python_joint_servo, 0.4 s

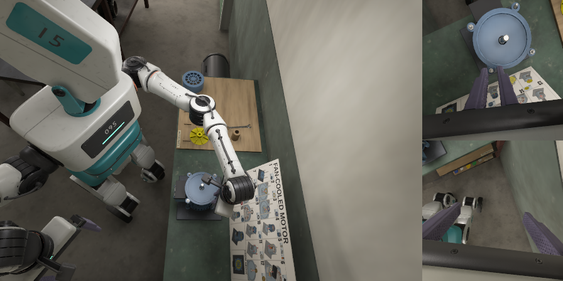R joints -3 123 35 115 -47 99 -139, 309 -315 357, 0 0 -100, 0 -100 0, 128. L joints 96 -2 -82 41 93 -109 -121, 543 36 207, -17 4 -98, -26 96 9, 19. Torso joints 372. Base. Camera 556 -174 1019, -17 44 -88, 85 51 9
right.servo_j([-0.059, 2.142, 0.619, 2.014, -0.816, 1.736, -2.429])
right.gripper.move(0.128)
left.servo_j([1.675, -0.034, -1.430, 0.708, 1.626, -1.895, -2.104])
left.gripper.move(0.019)
torso.move(0.372)
base.move(0.000, 0.000, 0.000)

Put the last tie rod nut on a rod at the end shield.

right.servo_j([-0.062, 2.146, 0.620, 2.014, -0.814, 1.734, -2.428])
left.servo_j([1.674, -0.031, -1.430, 0.709, 1.626, -1.895, -2.106])
base.move(0.000, 0.000, 0.053)
